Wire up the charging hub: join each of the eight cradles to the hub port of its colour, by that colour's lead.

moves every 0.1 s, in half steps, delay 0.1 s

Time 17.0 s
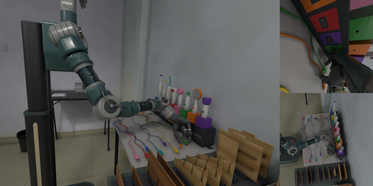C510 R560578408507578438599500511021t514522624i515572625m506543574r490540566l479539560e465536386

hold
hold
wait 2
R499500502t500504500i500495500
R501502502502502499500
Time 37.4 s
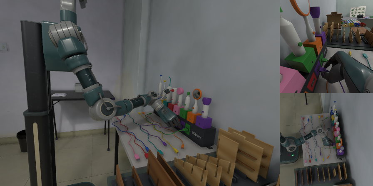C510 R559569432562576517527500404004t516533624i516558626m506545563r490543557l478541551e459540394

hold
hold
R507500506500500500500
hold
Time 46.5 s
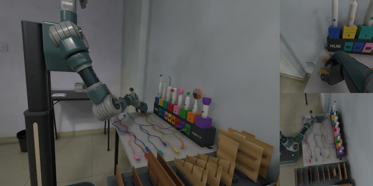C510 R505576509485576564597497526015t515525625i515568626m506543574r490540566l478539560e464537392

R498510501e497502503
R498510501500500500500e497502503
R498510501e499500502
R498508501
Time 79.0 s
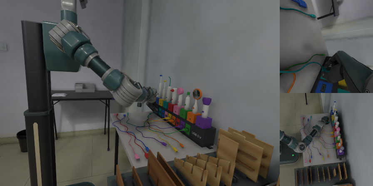C510 R532569495556579524460500592004t516533624i515560627m507544566r490542559l479540553e486517387

R513496506499500502500
R508498502m500500498l500500499
R507498504
hold
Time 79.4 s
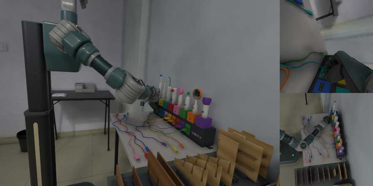C510 R535568496554581524459499591004t516533624i516560627m507545563r490543557l478541551e488515390

Rt501512497i502487496r500501499
R502500501t501514496i502486495
Rt501516495i502484494
R502500501501500498500t501520493i503479492
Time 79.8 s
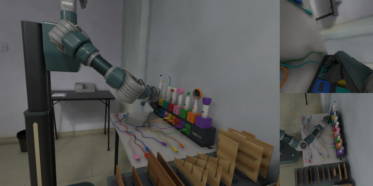C510 R536568496554581525459499591004t517533624i516560626m507545563r490543556l478541551e488515390

R504500501502500494500t502529487i505471486
R506500502502498492500t502531487i505470486
R508498500503498490500i505470485
R510498501503498490500t502529487
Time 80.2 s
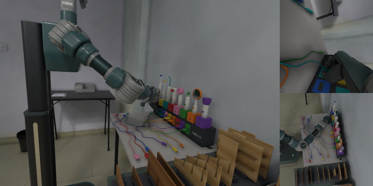C510 R536568497556579526458500591003t517534624i516559626m507545563r490543556l478541551e488515390

hold
R510500503501500496500
hold
hold
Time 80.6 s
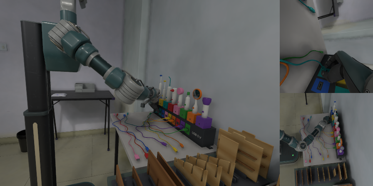C510 R537568497558577528457500590002t518535624i516560626m507545563r490543556l478541551e488515389

hold
R512498502501500498500
R516498503
R520498502501498498500
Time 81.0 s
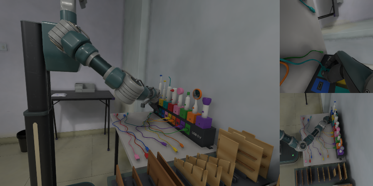C510 R537568497558577528457500590002t519535624i516560626m507545563r490543556l478541551e488515390

R522498503501496498500t499528488i506468485l500501500
R525498501501496498500
R529498500501498496500
hold
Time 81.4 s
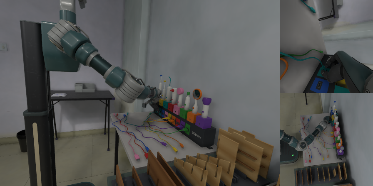C510 R538568497556577530453500588001t520537624i515561626m507545563r490543556l478542551e489514391

hold
hold
R508498502501502498500t499514495i503482494
R496498505t501500500i500499500
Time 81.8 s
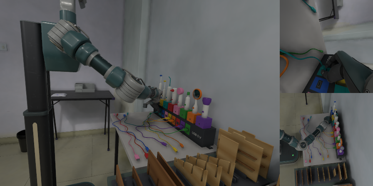C510 R538568497556577530453500588001t520536624i515561626m507545563r490543556l478542551e489514391

R496498505t500499500i500501500
R497498503t500499500i500502500
Rt499499500i500502500
Rt499498500i499502500
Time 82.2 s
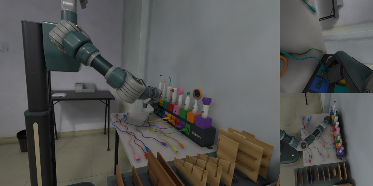C510 R538568497557576530454500589005t521534624i515563627m507545563r490543556l478542551e489514390

Rt497491500i499507499m500499504r500498503l501498502
R496498501t495485500i500510499r500499503l500499502
R486490498t496489500i500507499m499499508r500498506l500499504
R477482493501504502500t497496500r500499504l500499503
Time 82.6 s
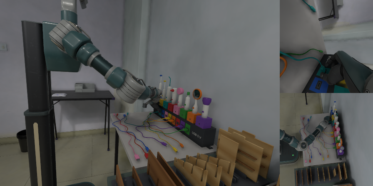C510 R538568497557576530454500589016t518525624i515570626m507544566r490542558l478541553e489514390

R473478492505512510500t499500500m500500506r500500504l501498504
R473476492509518517500m500500502r500500502l501499503
R470476495511522520500m500500502r500500502l501499503
R468478495512524522500r500500502
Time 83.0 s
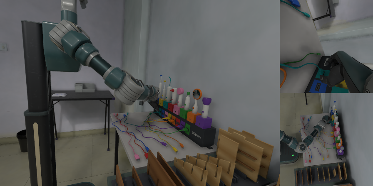C510 R532563495553580529463491593022t515521624i515573626m506543573r490541564l478539558e486516384

R466478496513526525500r500500502l500500502
R462480493513526525500r500499501
R462484495512526522500r500499501
R462486495512526522500
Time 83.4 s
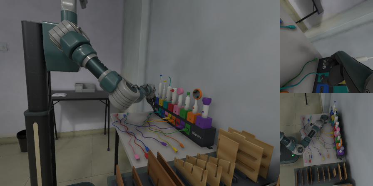C510 R525559494543586528484477596022t515521624i515573626m506543574r490541566l478539560e480522380

R459488498513526525500
R459492498513526525500
R459496498512526522500
R459500498512526522500
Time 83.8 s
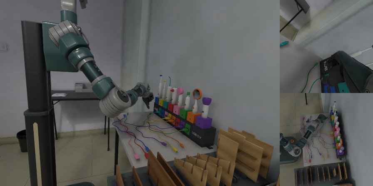C510 R516557493533590529508467594022t515521624i515573626m506543574r490540566l478539560e471531379

R458502500511526524500
R458502500513526525500
R460504501514526523500
R458504500512526522500
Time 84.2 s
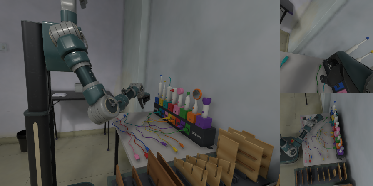C510 R508557492522592532533462586022t515521624i515573626m506543574r490540566l478539560e459539380

R459504498512526522500
R459504498512526522500
R458502500511524524500
R458502500511524524500
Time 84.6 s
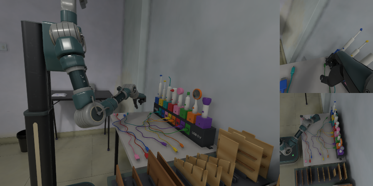C510 R500558492514592537553461576022t515521624i515573626m506543574r490540566l478539560e447544382

R461504499512526522500e436518512
R459504498512526522500e447512503
R459504498514526523500e452508500
R459506498513526525500e459506498
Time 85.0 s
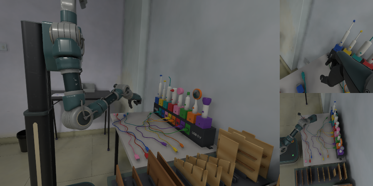C510 R490559491504589545575467558022t515521624i515573626m506543574r490540566l478539560e431549385

R459508498511526524500e466502494
R461512499511526524500e472500489
R463518499512526522500e472500489
R465524500512526522500e474500488
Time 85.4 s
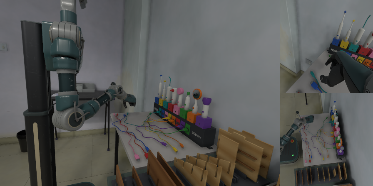C510 R482561491498584554589478539022t515521624i515573626m506543574r490540566l478539560e424549383

R471530500513524525500e482498490
R479534500511524524500e488498490
R487534500511522520500e493500494
R493532502509518517500e497500495
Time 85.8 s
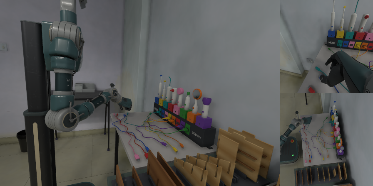C510 R477567491494579561597490522022t515521624i515573626m506543574r490540566l478539560e421549381

R497528503505512510500e506498495
R501524502e510498495
R500514500e507500496
R498504499499500502500
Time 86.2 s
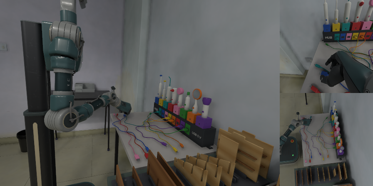C510 R476574491494576565599497513022t515521624i515573626m506543574r490540566l478539560e422549380

R498498501
hold
R499500502
R500504500501500498500
